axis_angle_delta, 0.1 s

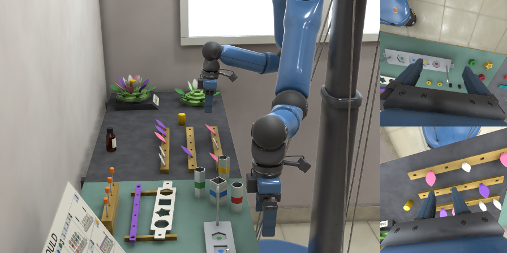R 342 -144 978, 6 -1 -100, 4 100 -1, 38. L 255 699 1029, 0 0 -100, 0 100 0, 94. Base. Camera 446 1746 1729, -2 -92 -40, -100 2 -1

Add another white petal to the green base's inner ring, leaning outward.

right position: -0.8 5.8 -1.2; rotation: 0.41 0.10 0.91 1.7
left position: 0.0 0.0 0.0
base: 0.0 0.0 0.0
